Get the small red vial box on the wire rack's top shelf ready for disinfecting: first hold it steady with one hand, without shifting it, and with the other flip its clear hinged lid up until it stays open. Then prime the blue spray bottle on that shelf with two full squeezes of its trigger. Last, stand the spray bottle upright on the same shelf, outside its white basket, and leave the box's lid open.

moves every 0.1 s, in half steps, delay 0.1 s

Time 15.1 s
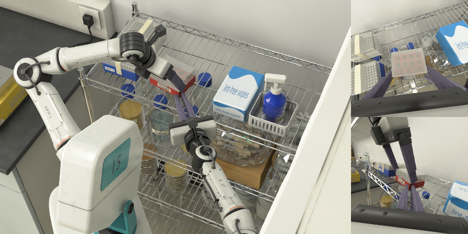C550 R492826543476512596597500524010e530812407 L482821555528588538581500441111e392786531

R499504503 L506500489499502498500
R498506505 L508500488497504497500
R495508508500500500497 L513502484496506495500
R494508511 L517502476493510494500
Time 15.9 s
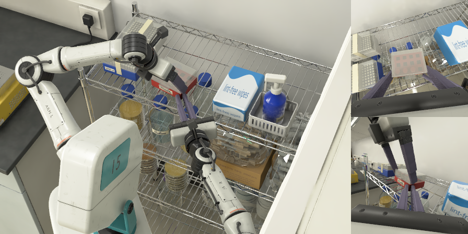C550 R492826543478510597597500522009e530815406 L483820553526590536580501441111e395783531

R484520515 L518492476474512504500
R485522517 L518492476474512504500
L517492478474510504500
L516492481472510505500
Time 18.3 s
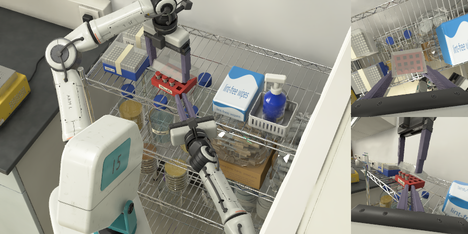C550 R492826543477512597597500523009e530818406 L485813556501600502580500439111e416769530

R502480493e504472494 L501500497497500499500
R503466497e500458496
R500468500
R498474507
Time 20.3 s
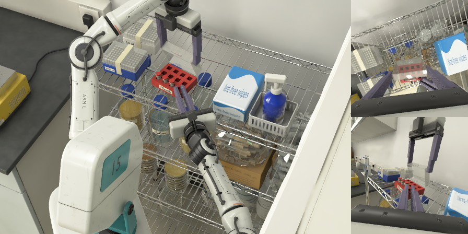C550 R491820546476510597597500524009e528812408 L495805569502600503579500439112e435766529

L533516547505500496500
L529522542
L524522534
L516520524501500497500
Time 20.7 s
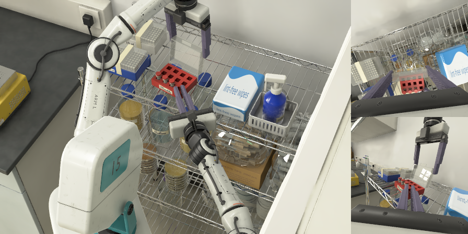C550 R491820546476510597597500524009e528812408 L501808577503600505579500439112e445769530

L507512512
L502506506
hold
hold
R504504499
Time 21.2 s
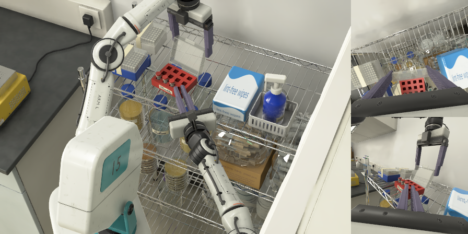C550 R491820546476510597597500524009e528812408 L502809578504600505579500439112e446769530

R507486497493502498508
R517458493496504500500
R524438491497506499529
R543432490496512500500 L498502505
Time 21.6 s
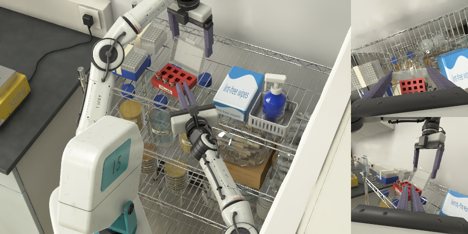C550 R495812544479513597598500521012e527800406 L502810579504600505579500439112e445769530

R556434489494516500500e482410477 L495502510
R538458494e490450485 L497502508500498500500
R513488499498504501500e503502497
Re512530504 L503502501
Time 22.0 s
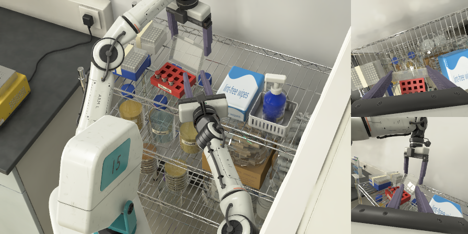C550 R503803543486516598599501514038e526789403 L501810580504600505580500440112e446769530

Re517540504
R502498499500500500521e517546504
R524476495498506501500e509516496 L500502504
R553446492496514500540 L497502510
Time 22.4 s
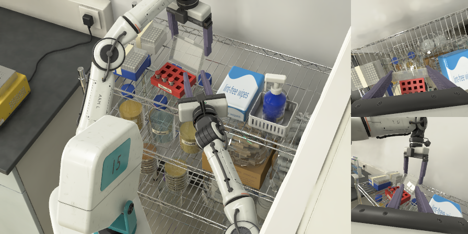C550 R503802543487516598599501513038e528796404 L501810580504600505580500440112e446769530

R568428488496518500540 L494502513
R572424487494520500540 L494502513502498499515
R576428485494522500522 L497502510
R579436482494522500505 L498502507
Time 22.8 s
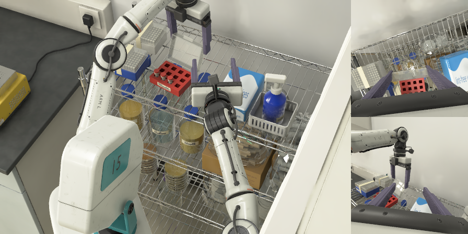C550 R519786540501520598600502499098e527788401 L501810582504600505581500441112e447770531

R589456474492524501500 L499492503
R598482466492528501500 L500476500
R600498459492530501500e501476476 L495462493
R595504458492528501500e500478478 L490454487503500497500
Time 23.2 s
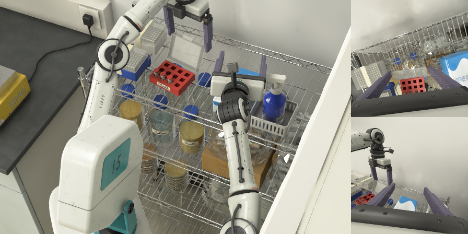C550 R542779532522527594597502476100e526781397 L500805582504600506581500441127e449769530

R579506465494522500500 L479460478507500495500
R556504474494516500500 L467474470510500494500
R546504480496514500500 L459482462513500490500
R537504484496512500500 L451482452515500488500
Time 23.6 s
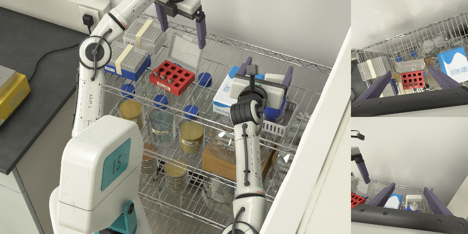C550 R556780526535531588593501463100e526779394 L493798576510599514581501441127e431764528

R529502487497510499500 L443480443516502487500
R516500492 L442478439518502486500
L443478443516500487500
L451482451513500489500
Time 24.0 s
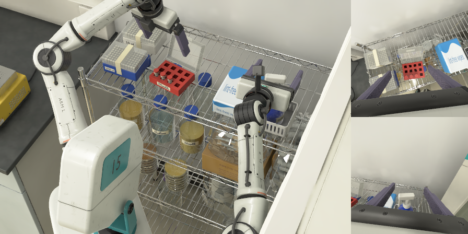C550 R560780523539532586591500459100e526779393 L481794564520594528581500441127e405767525

L458484458512502491500
L466488468509500495500
L475490475505500496500
L489496487
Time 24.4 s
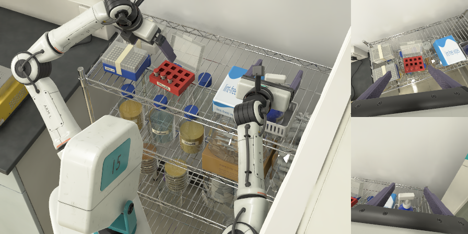C550 R560780524539532586591500459100e526779393 L473791556526590535580500440127e394772523

L497500497500500500500
hold
hold
R498514501496498495500
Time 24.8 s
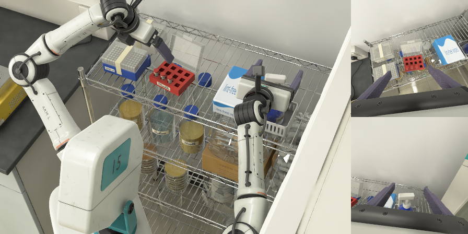C550 R560780524539532586591500459100e526779393 L473791556527590535580500440127e393773523

R495530504493496488500
R493544505491494482500
R493550503490492480489e505502492
R494550502491492478500
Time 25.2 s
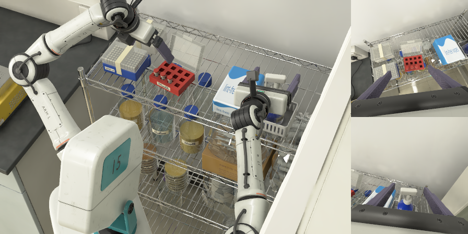C550 R559789524539533586592486464100e527780393 L473791556526590535580500440127e394773523

R498546501491494478482
R500540500491494482500
R500530500492496486500
R499516498
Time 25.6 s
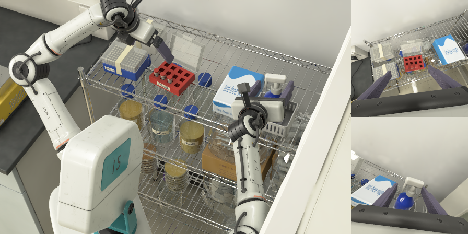C550 R558798525540532586590470469082e528781392 L473791556526590535580500440127e394772523

hold
R500500500
R500500500500500500460
R498500501500498500460
R500500500500500500460
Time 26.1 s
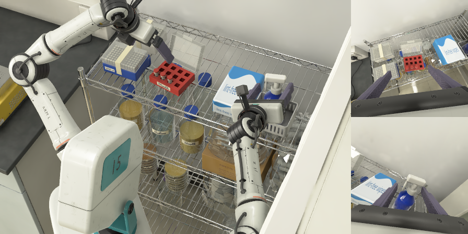C550 R558798524540532586590469469082e529781392 L473791556526590535580500440127e394772523

R500498500500500500460
R498500501500500500468
hold
R500502500
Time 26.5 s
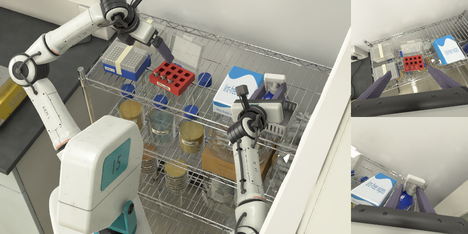C550 R558798524540532586590470469039e528781392 L473791556526590535580500440127e394772523

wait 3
R500504500497500499520
hold
hold
R502502499
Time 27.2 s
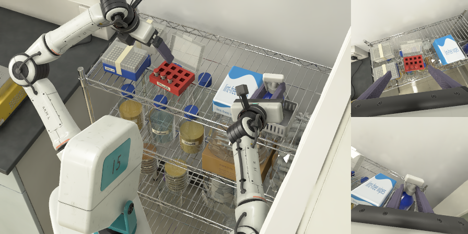C550 R558798525540532586590470469044e528781392 L473791556526590535580500440127e394773523

hold
hold
hold
R500500500500500500465
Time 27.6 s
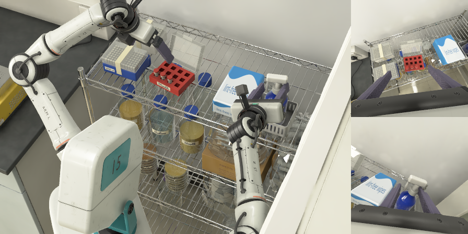C550 R558798524540533585590469469059e528781392 L473791556526590535580500440127e394773523

hold
hold
hold
L500500500
hold
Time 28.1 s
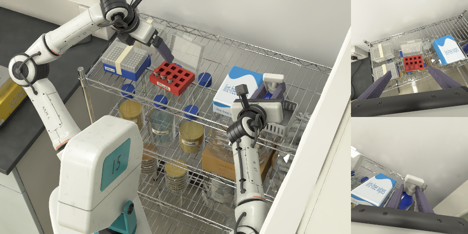C550 R558798524540533586590469469039e528781392 L473791556526590535580500440127e394772523

hold
R503504501500500500540
R501504502500500500540
R501504502500500500540
R501504502500500500540
R500500500499500498536
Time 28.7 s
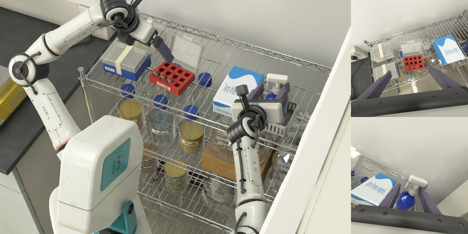C550 R558798525540533586590470469073e528781392 L473791556526590535580500440127e394772523

hold
R500500500500500500500
hold
hold
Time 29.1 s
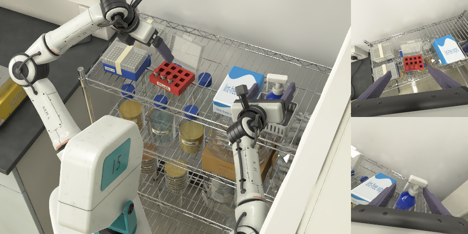C550 R558798525540533586590469469098e528781392 L473791556526590535580500440127e394772523

hold
R502502499503504501500
R504510500508510503500
R506518500514514508497
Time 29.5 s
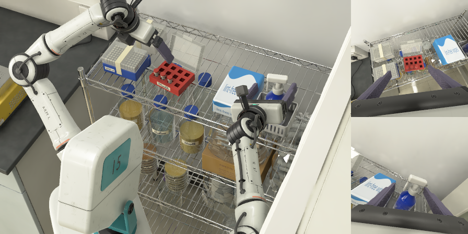C550 R559799524542531585590470467098e528781392 L473791556526590535580500440127e394772523

R509524501521520509500
R511528500523524508500
R509528501523524510500
R508526499523524510496
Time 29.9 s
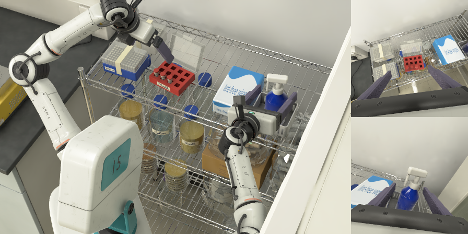C550 R561805524555521581583485447095e531788395 L473791556526590535580500440127e394772523

R508526499523524510500
R508522499520520507500
R506516500515514505500
R506510498508508503500
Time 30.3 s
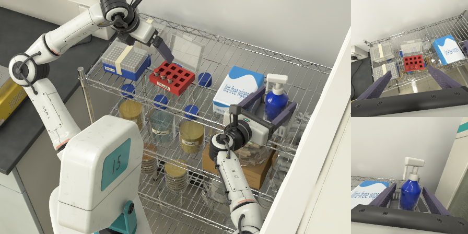C550 R562810524565513575576497435091e531795399 L473791556526590535580500440127e394772523

R502504499503504501500
hold
R500500500500500500500
hold
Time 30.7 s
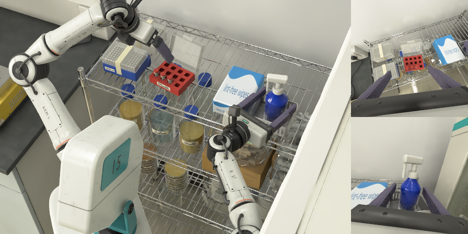C550 R563810524567512573574500433091e530797401 L473791556526590535580500440127e394772523

R501500497500500500485
R500500496
R500500494500500500464
hold
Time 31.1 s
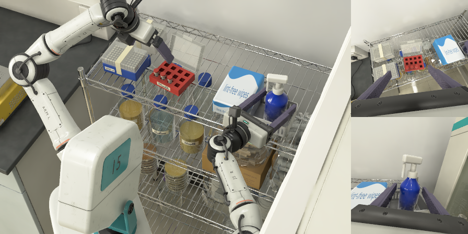C550 R563810523567512573574500433066e531796400 L473791556526590535580500440127e394772523

hold
hold
R500494500
R500482500
R500464500
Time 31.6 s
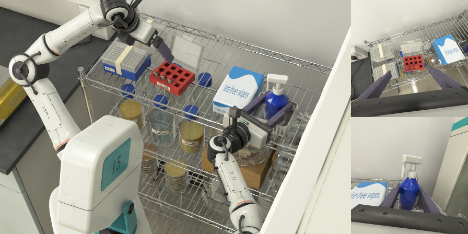C550 R563810523567512573574500433060e531796400 L473791556526590535580500440127e394772523

R498452501
R498448501
R500450500
R500458500
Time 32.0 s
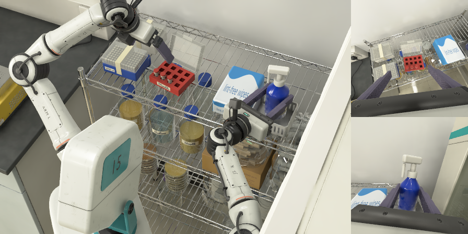C550 R563800523567512573574500433060e529791399 L473791556526590535580500440127e394772523

R500470500
R500480500
hold
hold
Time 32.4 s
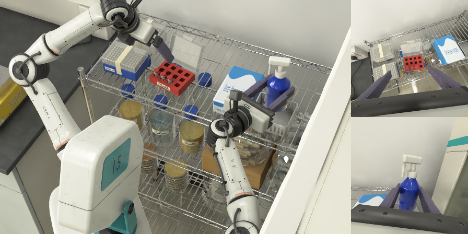C550 R563794523567512573574500433060e528789399 L473791556526590535580500440127e394772523

hold
hold
R499498498e506512500
Re511526502
R495498504500498500500e508526505
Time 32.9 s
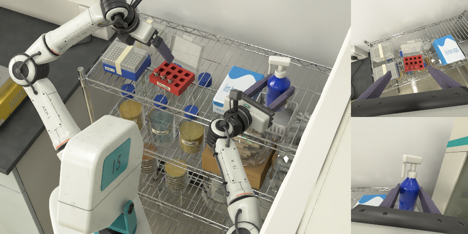C550 R563794523567512573574500433060e529790399 L473791556526590535580500440127e394772523

R484500513500492500500e504516505
R468498523502486499500
R457498532502480499500
R444498539500474500500
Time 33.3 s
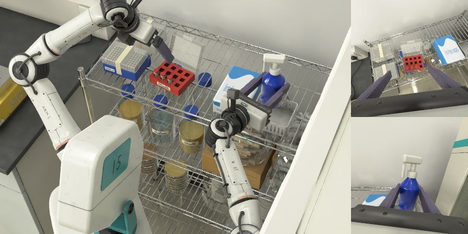C550 R556794528559512580580500441060e530794401 L473791556526590535580500440127e394772523

R433498543500470500500
R427498544500468500500
R422498541500468500500
R419498536500468500500
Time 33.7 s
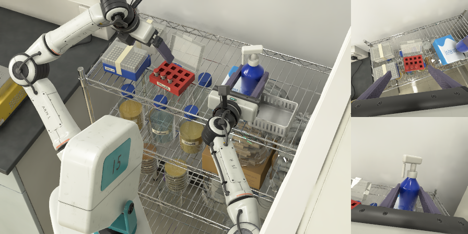C550 R540794538538513591592500461060e528795403 L473791556526590535580500440127e394772523

R417498530502466499500
R416498526502466499500
R416502522500468500500
R415504518500468500500
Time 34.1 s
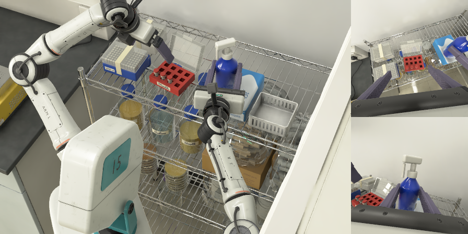C550 R522794544514512598599500486060e527794404 L473791556526590535580500440127e394772523

R415508514500468500500
R430522508500472500500e496502506
R458544503500484500500e508530505
R481558501500492500500e516550507
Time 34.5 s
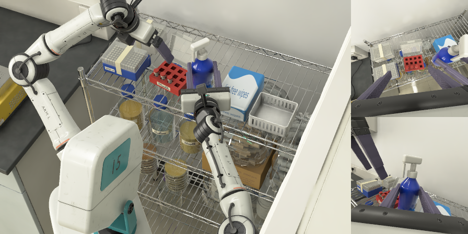C550 R508798546495512599600500505060e525793405 L473791556526590535580500440127e394772523

R494554500e515552505
R500542500
R502528499
R500518500
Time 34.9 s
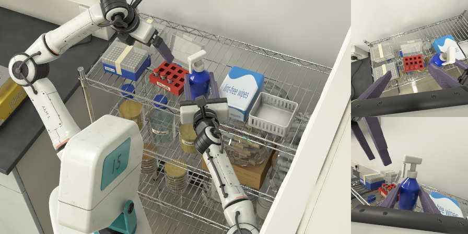C550 R506809546493512599600500507060e529805406 L473791556526590535580500440127e394772523

R499514498
R497510499
R500504500
hold
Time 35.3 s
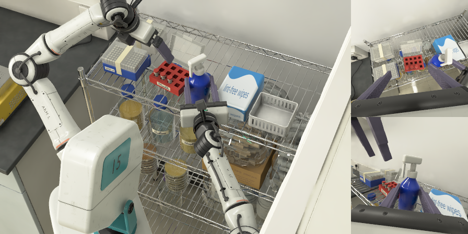C550 R506811546493512599600500507060e529807406 L473791556526590535580500440127e394772523

hold
R500502500500500500534
hold
hold
hold
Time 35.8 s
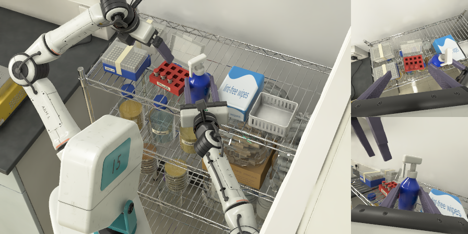C550 R506811546493512599600500507062e529807406 L473791556526590535580500440127e394772523

hold
hold
R500498496500502500500
R501494480500506500500
